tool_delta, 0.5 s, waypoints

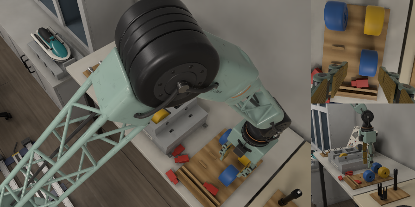R 317 946 379, -2 100 0, 65 2 -76, 73. Camera 1092, 2 82 57, 100 -2 0

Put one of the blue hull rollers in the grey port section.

R503514512499502500500
